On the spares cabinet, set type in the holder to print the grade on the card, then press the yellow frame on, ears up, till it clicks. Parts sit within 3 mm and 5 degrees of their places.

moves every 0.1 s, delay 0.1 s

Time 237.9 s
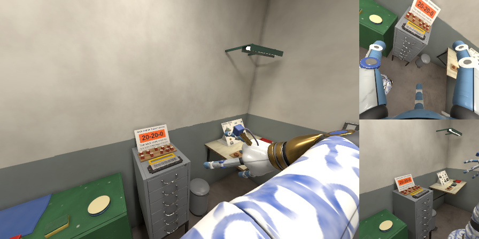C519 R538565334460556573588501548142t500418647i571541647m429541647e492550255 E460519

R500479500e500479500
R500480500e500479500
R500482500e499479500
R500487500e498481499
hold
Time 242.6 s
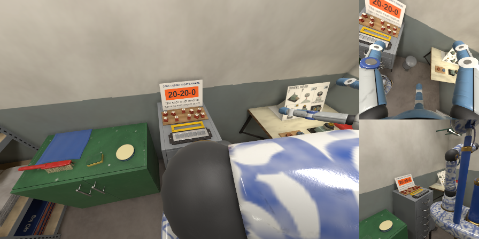C548 R586555303501556583600501499142t500418647i571541647m429541647e506538257 E490548

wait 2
R501501501499500501500
R502505507497501503500
R504513516494501507500e508498499
R506522526489502511500e515496498
R507530536485504514500e521495500
R505537545481506514500e524494503
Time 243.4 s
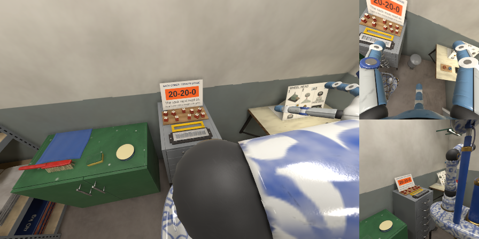C548 R588561309496563577599511497142t500418647i571541647m429541647e510537257 E490548

R499542554478507513500e527495507
R492545563477508510500e529495511
R483546570478509505500e529496516
R472544575481508500500e527498520
R459541578486507496500
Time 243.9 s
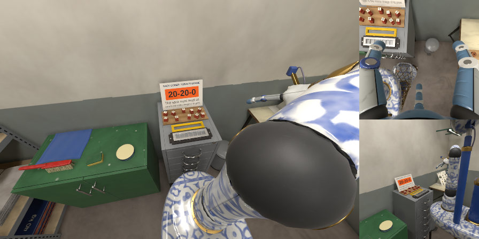C548 R585584339489587548594525476142t500418647i571541647m429541647e525534262 E490548

R446537579492506494500
R432532576498504494500
R420527569503501496500
R413522559506499499500
R410517548508498501500
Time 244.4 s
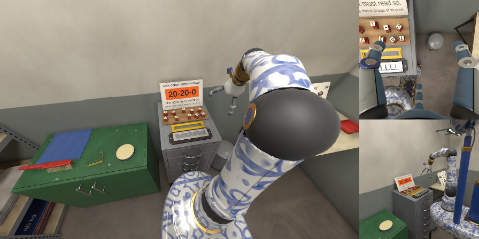C548 R556604378500593536593514465142t500418647i571541647m429541647e536535277 E490548

R416512535509498504500
R428508523508497505500
R444506514506497505500
R465503507504498504500
R485500503
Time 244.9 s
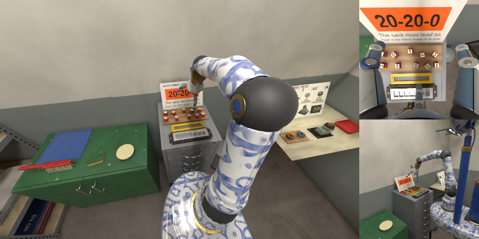C548 R515610396494589546593522470142t500418647i571541647m429541647e534537289 E490548

R497500500
R500500500
hold
Rt500503500i497498500m503498500
Rt500505501i493496502m507496502
Rt500518505i480488506m520488506
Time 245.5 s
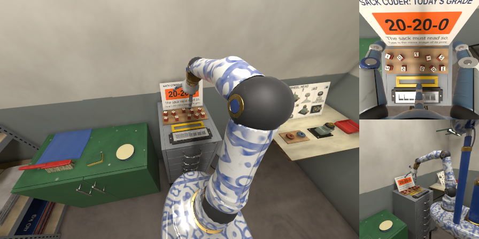C548 R511610397492588548593524472142t500419647i570540647m430540647e533537289 E490548

Rt500518505i480488505m520488505
Rt500515503i480488503m520488503
Rt500509501i479488501m521488501
Rt500507499i480489499m520489499
Rt500507499i480489497m520489497
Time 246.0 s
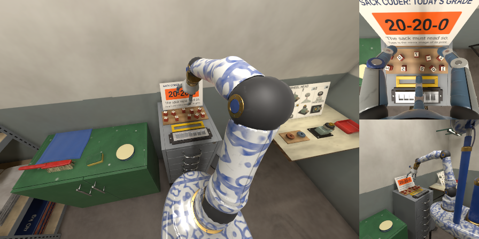C548 R511610397492588548593524472089t500441652i543524652m457524652e533537289 E490548

Rt500509498i480489495m520489495
Rt500511497i483490495m517490495
Rt500512496
Rt500508497
hold
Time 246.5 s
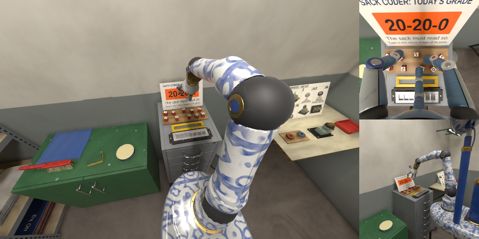C548 R511610397492588548593524472036t500457648i515509647m485509647e533537289 E490548

hold
R498501499500495497500
R495504498499488493500
R490507497498478488500e505502508
R486510496498468483500
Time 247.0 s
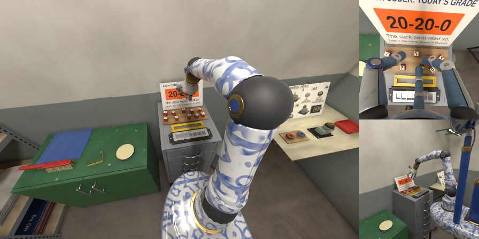C548 R510611396492588546596520479031t500460647i513508646m487507646e533538290 E490548

R484513495498460481500
R481514493497457480500
R481514493496455480500
R480514493496453481500
R481514494496453483500e506510521
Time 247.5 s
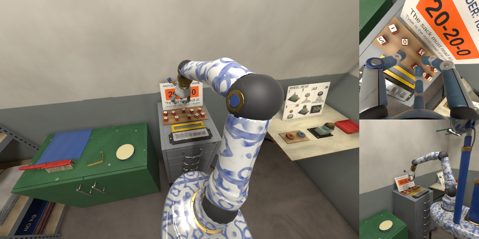C548 R501618393494593536586487549031t500460647i513507646m487507646e535540297 E490548

R481514494495453484500
R481514494495453485500
R480514493495452487500
R481514493495451488500
R481515494495451489500e503517525
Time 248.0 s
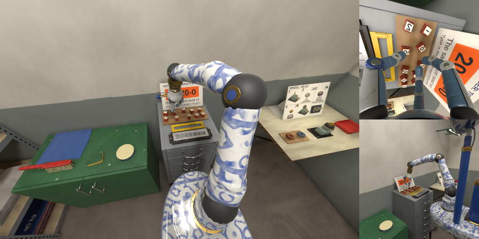C548 R491626389496597522510478597031t500460647i513507646m487507646e537546309 E490548

R481515494495451491500e503519526
R481514494494451492500e500520525
R481514493494451493500e497521525
R481514494494452495500e496521523
R484512494495458497500e496520520
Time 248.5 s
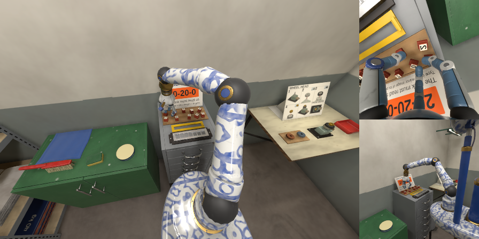C548 R480634385498600509425493566030t500460647i513507646m487507646e537556322 E490548

R486510495496465498500
R490507496497475498500
R493505498498483499500
R497503499499491500500
hold
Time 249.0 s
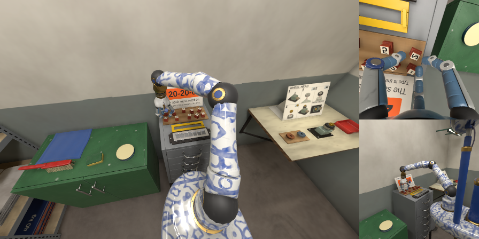C548 R474639383500600500401500514030t500460647i513507646m487507646e535564330 E490548

hold
hold
hold
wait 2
R499505501500501500500
R499511501
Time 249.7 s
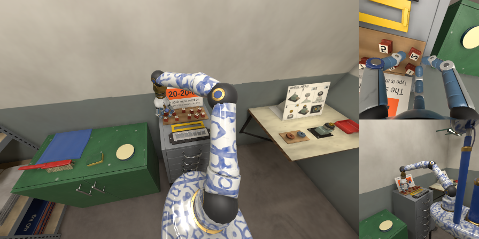C548 R474639383500600500401500512030t500460647i513507646m487507646e535564330 E490548

R499514501
R499512500
R500507500
R500502500
hold
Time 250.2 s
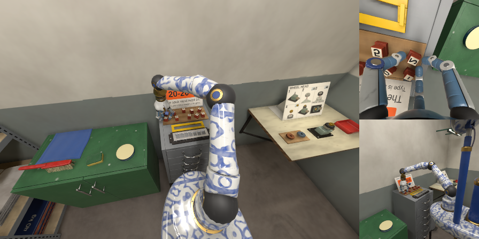C548 R473645383500600500401500512030t500460647i513507646m487507646e534566332 E490548

hold
Rt500505501i497498500m503498500
hold
Rt500506501i497498500m503498500
Rt500507500i497498500m503498500
Rt500507500i497498500m503498500
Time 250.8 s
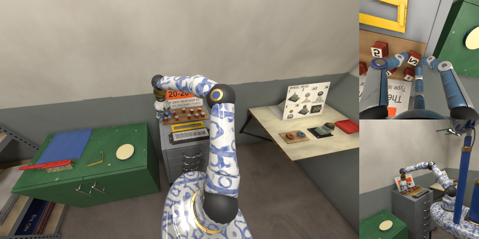C548 R473645383500600500401500512022t500467648i510506647m490506647e534566332 E490548

Rt500508499i497499500m503499500
Rt500508499i497499500m503499500
Rt500509498i496498499m504498499
Rt500510497i496496499m504496499
Rt500512496i496494498m504494498
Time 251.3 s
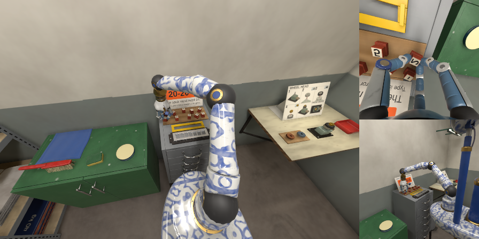C548 R473644383500600500401500512015t500473648i508506648m492506648e534566332 E490548

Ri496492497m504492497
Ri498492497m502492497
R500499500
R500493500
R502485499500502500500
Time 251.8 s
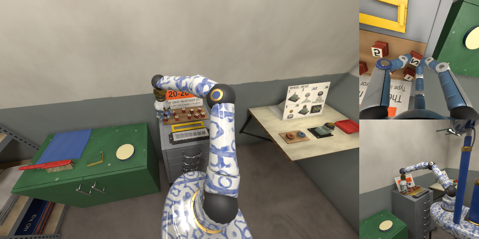C548 R473644383500600500401500512014t500473648i508506648m492506648e534566331 E490548

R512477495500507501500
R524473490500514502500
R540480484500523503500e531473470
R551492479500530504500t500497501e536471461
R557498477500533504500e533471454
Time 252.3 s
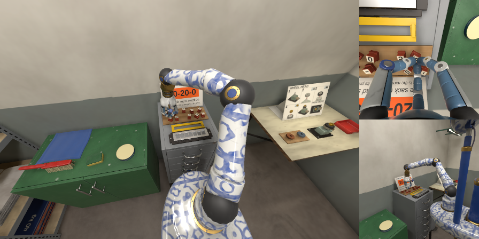C548 R486634378497600502408496538004t500484644i507499646m493499646e542557322 E490548

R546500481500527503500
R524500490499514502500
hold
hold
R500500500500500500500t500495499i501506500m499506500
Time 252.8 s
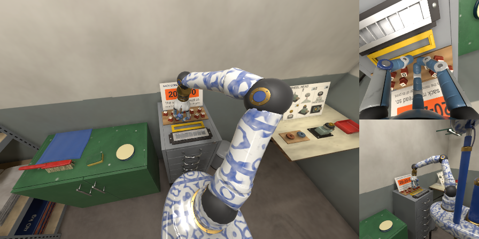C548 R501634372493600503423492564009t500478647i507499646m493499646e552548307 E490548

hold
Rt500494500
Rt500492501i502503500m498503500
Rt500492501i503502500m497502500
Rt500492500i504502500m496502500
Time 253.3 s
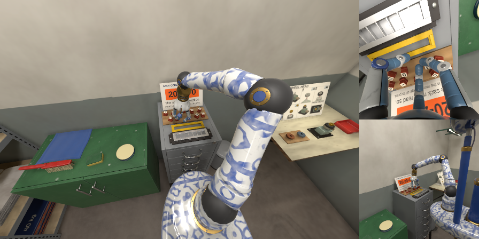C548 R501634372493600503423492564018t500468646i509505646m491505646e552548307 E490548

Rt500494500i504502501m496502501
Rt500496500i503502501m497502501
hold
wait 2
R494497502504500500500
R486495505507500499500
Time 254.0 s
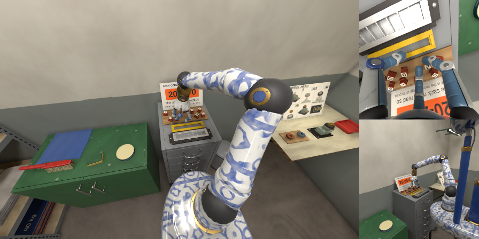C548 R501634372493600503423492564030t500461647i513507647m487508647e552548307 E490548

R478492508511501498500
R475491510513501499500
R479492508512500499500
R486494506508500499500
R493497503504500500500
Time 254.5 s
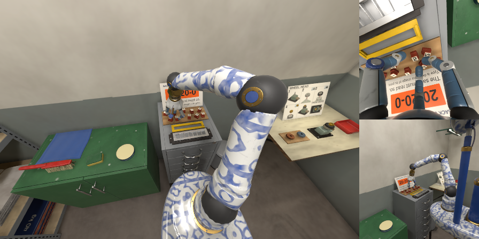C548 R491630377495597522423482562030t500461647i513508647m487508647e544544304 E490548

hold
hold
hold
hold
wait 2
R498502502498498499500
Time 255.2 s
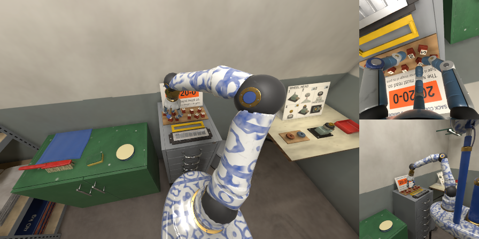C548 R489629378495597525423480561030t500461647i513508647m487508647e543544303 E490548

R495506505495494498500
R490512511491489496500
R487516514489485495500
R487517514488484496500
R489514511490486497500
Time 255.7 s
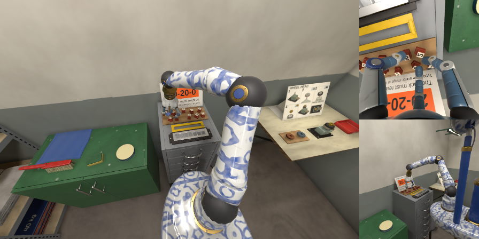C548 R485634381497599513414491551030t500461647i513508647m487508647e542552316 E490548

R492510507493490498500
R494507504495493498500
R497504502
hold
hold
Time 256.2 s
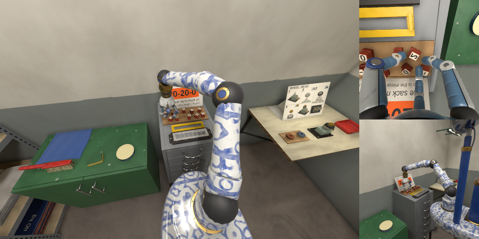C548 R481639384501600499407501536030t500461647i513508647m487508647e538562328 E490548

hold
hold
hold
Rt500505500
hold
Rt500504500
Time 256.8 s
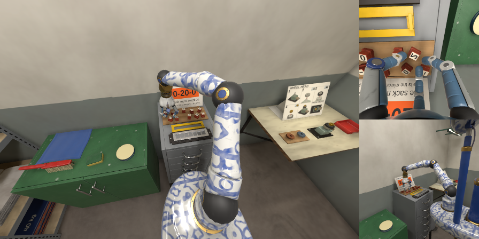C548 R481639384501600500407501536029t500463647i513508647m487508647e537562328 E490548

hold
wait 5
R500505501
R500511501
R500513500
R500512499
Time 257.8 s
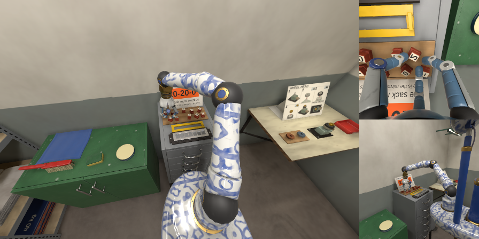C548 R481641385501600500407501536027t500466647i513508647m487508647e537563328 E490548

R500507500e504504503
R500502500
hold
hold
hold
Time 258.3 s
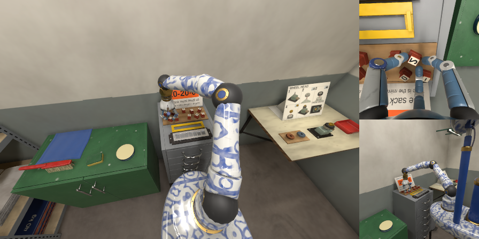C548 R481645385501600500407501536027t500466647i513508647m487508647e538564330 E490548

hold
Rt500505501i497498500m503498500
hold
Rt500506500i497498500m503498500
Rt500507499i497498500m503498500
Rt500508499i497498500m503498500
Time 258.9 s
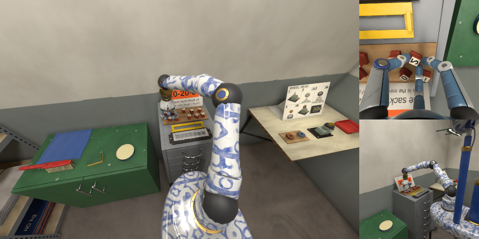C548 R481645385501600500407501536019t500471647i510506647m489506647e538564330 E490548

Rt500508499
Rt500509498i497497500m503497500
Rt500511497
Rt500512496i497495499m503494499
Ri495492496m504492496
Ri496491496m504491496
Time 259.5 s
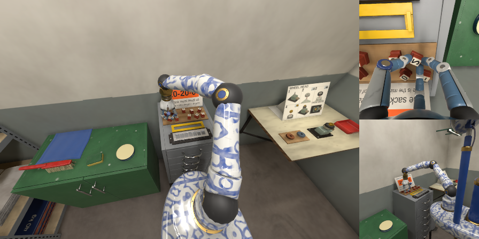C548 R481645385501600500407500536017t500475648i509507649m490507649e538564330 E490548

hold
R500499500
R500492500
R503483499500501501500
R515476493501508502500
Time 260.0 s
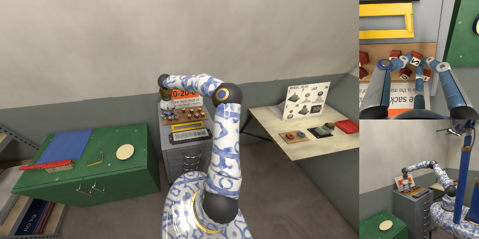C548 R481643385500600500407500536016t500474648i509506648m491507648e538564329 E490548

R530474486501516502500
R545482479501523503500
R554492475500529505500
R559499472500532506500e527473447
R559500472499531506500
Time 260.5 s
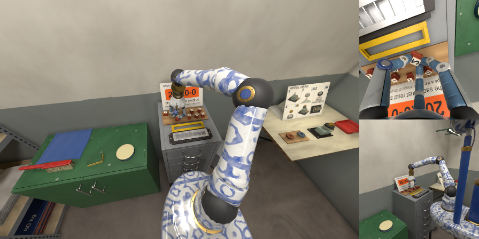C548 R499634377495600503424494564016t500474648i509506648m491507648e549550311 E490548

R559500472498531506500
R556500473498530505500
R549501477498526505500
R539502482498521504500
R526505489498514503500
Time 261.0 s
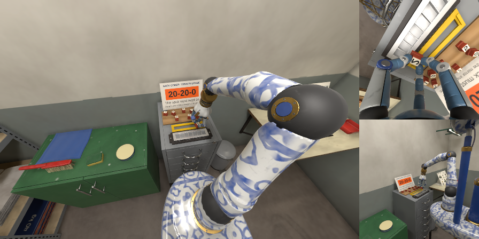C548 R528634362487599507469489594016t500474648i509506648m491507648e552539285 E490548

R513508494499507501500
R504506498
R501502499
hold
hold
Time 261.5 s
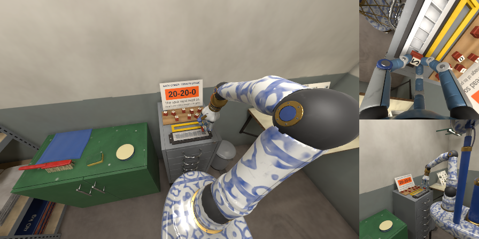C548 R535636359485599508483489598016t500474648i509506648m491507648e552538281 E490548

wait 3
R500501500
R501503499499502500500
R502504498499503500500
R501505498
R500505499
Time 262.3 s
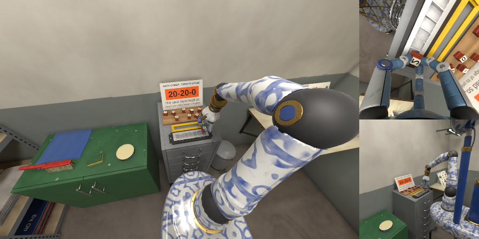C548 R536637359486599507485490598016t500474648i509506648m491507648e552538282 E490548

R500505500
R500505500
R500505500
R500505500
R501504499
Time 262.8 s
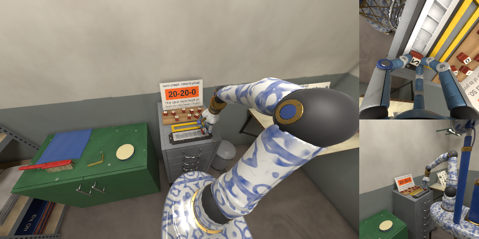C548 R536640358486599507485490598016t500474648i509506648m491507648e553539283 E490548

R502502499
R503500498
hold
R500501500498500496500
R498503501496500491500t500505497i497493497
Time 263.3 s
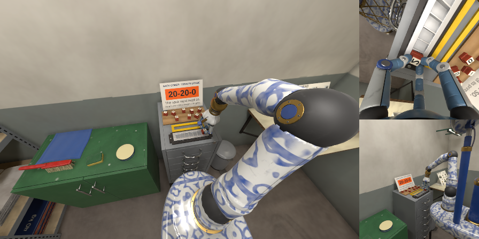C548 R536641358486599508485490598016t500474648i509506648m491507648e553539283 E490548

R496504502495500490500t500506497
R496504502496500492500t500508496
R497505501497500494500t500512495
R498505501m504494497
R499504500499500499500
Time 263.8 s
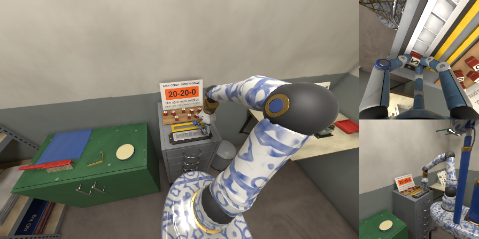C548 R535644358500600501484499599016t500473647i509505648m491505648e551540289 E490548

hold
hold
Rt500496500i503502500m497502500
Rt500496499
Rt500496499m497502500
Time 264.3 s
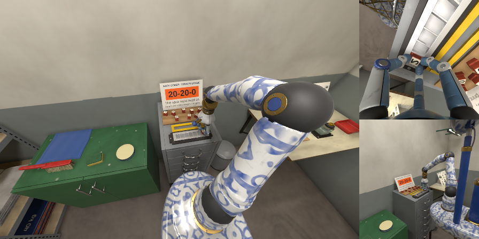C548 R535645358501600500484500599019t500471647i510506647m490506648e552541290 E490548

Rt500496498i504501500m496502500
Rt500493500i502501500m498501500
Rt500491501
Rt500494501i500500499m500499499
hold
